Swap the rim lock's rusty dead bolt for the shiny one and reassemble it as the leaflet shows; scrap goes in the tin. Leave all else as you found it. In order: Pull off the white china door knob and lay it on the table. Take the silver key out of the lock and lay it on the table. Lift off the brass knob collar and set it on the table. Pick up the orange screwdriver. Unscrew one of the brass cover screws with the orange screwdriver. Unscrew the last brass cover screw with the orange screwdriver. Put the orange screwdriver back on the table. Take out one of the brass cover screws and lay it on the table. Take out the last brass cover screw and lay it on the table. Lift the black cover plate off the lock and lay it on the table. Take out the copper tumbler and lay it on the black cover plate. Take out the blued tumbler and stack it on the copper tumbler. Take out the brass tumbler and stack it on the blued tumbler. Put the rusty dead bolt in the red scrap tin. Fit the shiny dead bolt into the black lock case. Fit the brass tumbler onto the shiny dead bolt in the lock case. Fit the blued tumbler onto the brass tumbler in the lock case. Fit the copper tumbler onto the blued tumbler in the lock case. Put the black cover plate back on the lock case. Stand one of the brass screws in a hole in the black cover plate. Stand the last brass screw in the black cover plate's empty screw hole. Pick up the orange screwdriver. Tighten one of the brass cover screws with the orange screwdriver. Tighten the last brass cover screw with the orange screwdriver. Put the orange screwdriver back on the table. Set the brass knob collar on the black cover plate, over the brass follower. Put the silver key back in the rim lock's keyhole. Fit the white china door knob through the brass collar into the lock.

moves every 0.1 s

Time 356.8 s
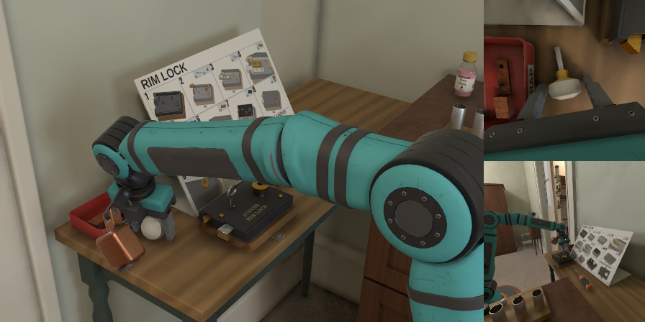C530 R459682492512595528593500462064

hold
R501498500500500500460
R501498500500500500460
R501498500500500500460
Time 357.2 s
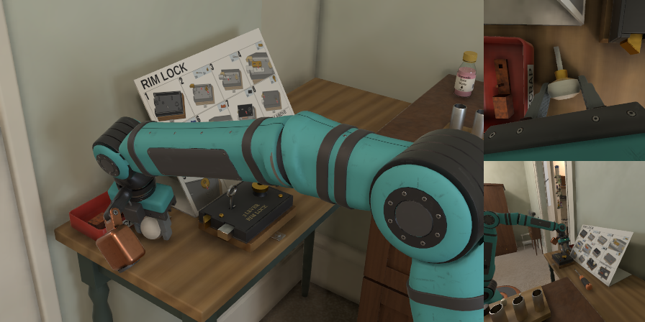C530 R459682492512595528593500462048

R502498499500500500490
R502498499500500500490
R502498499500500500490
R501498500
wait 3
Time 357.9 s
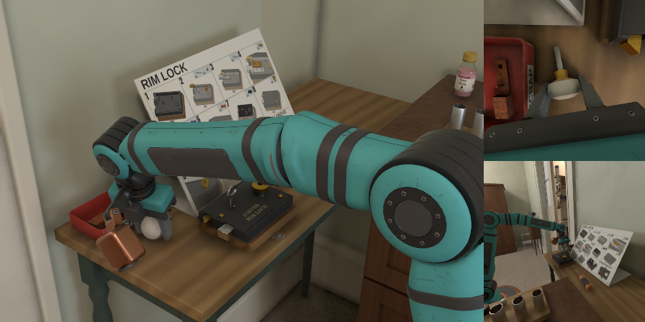C530 R459682492512595528593500462048

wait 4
R502498500
hold
hold
hold
R501488499500500501500
R502476499499502501500
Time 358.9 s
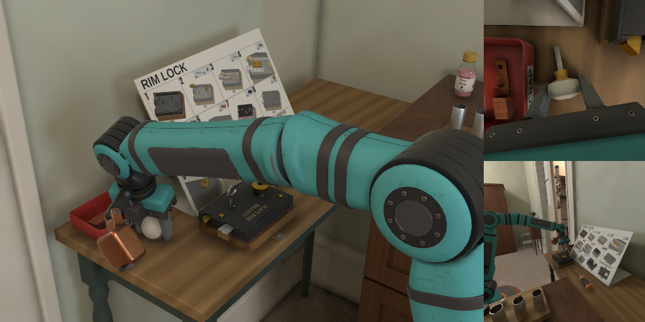C530 R459682492512595528593500462048

R506462499494509504500
R511454500489516506500
R518451503485523509500
R523454504483527511500
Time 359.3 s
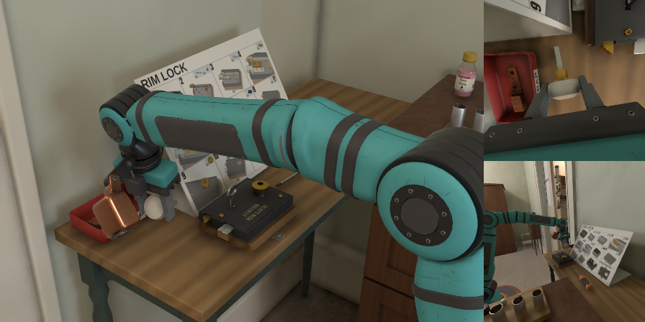C530 R462669492509598517586501449048

R527459506482529514500
R528463507483530516500
R529467508485530517500
R529471509486530518500
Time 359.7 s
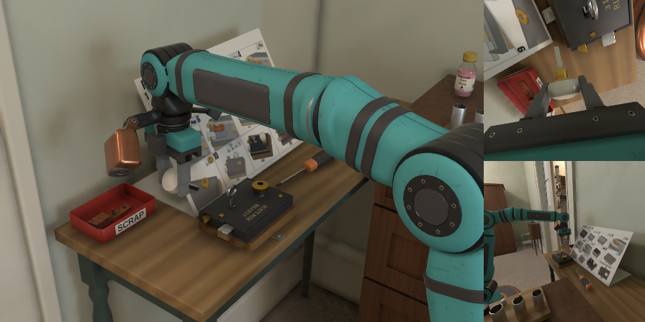C530 R470657494495600496564501424048

R529473510488529519500
R529475511489529520500
R529477512492529521500
R529479513493529521500
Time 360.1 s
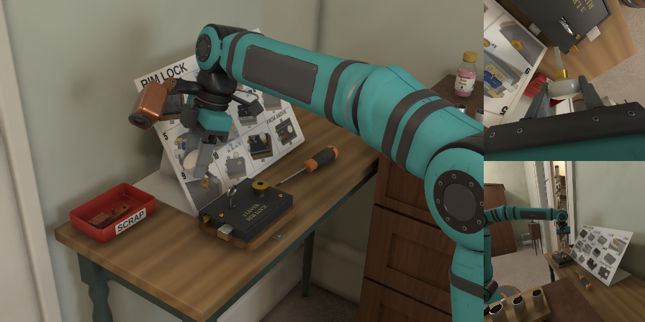C530 R479649498471595489536500407048

R530480514495529521500
R531482516497528521500
R532484517499528521500
R534486518501528521500
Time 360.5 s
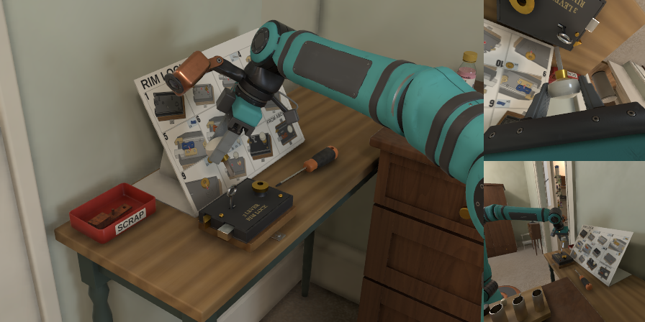C530 R488644503447585497504500400048

R536490519502528520500
R538494519504527520500
R538504520505526519500
R536513519507525518500
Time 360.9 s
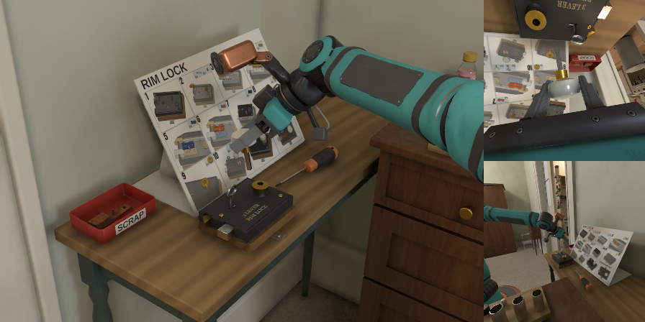C530 R500642510431570518474499403048

R527522515506522514500
R518526509505517510500
R509520504504510506500
R503512501502505503500
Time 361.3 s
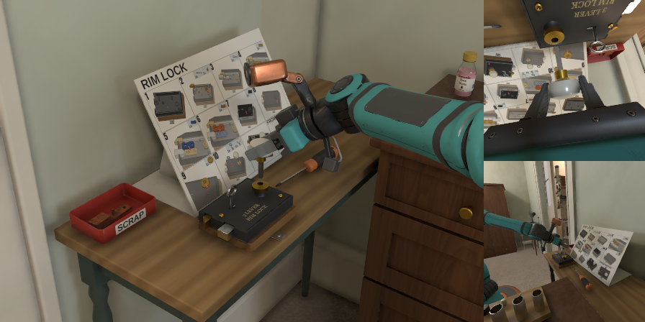C530 R507649514427558537454499411048

hold
hold
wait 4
R500499498
hold
